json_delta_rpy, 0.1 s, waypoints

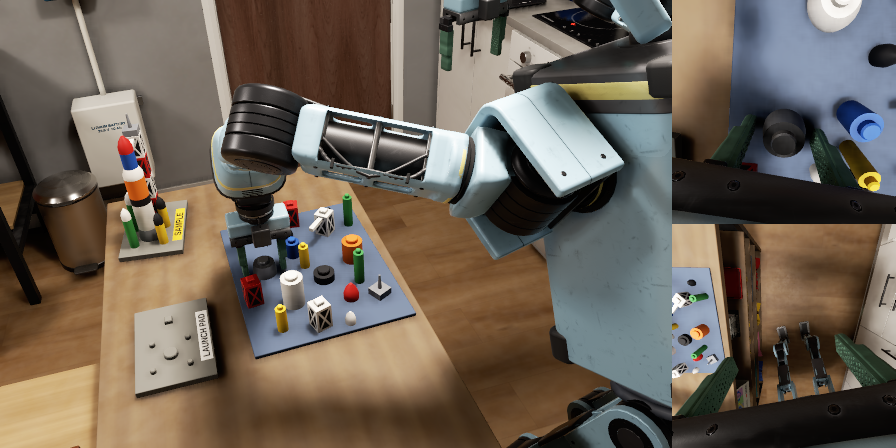R 432 2 344, 0 0 -100, 0 -100 0, 110. L 476 457 25, 0 1 -100, -27 -96 -1, 62. Base. Camera -395 772 768, 71 -39 -58, -52 -85 -6

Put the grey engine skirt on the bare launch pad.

{"right": {"position": {"x": -0.1, "y": 0.1, "z": -0.4}, "rotation": {"roll": 0.0, "pitch": 0.1, "yaw": -0.1}}, "left": {"position": {"x": -0.2, "y": 0.1, "z": -2.3}}, "base": {"forward": 0.0, "left": 0.1, "turn_left": 0.0}}
